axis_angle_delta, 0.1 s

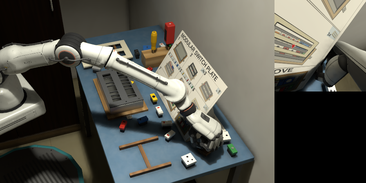R 598 -678 18, -15 -17 -97, 57 -82 5, 0, tips 24 52 155, 26 78 157, 9 62 97, -14 57 87, -30 57 78. Base. Camera -160 -1231 1155, 45 59 -67, 79 -61 -1

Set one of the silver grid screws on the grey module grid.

position: 0.0 0.0 -0.1; thumb: 0.0 0.3 -0.1; index: 0.0 -0.3 -0.1; middle: 0.0 0.0 -0.1; ring: -0.1 0.2 -0.1; little: 0.0 0.0 0.0
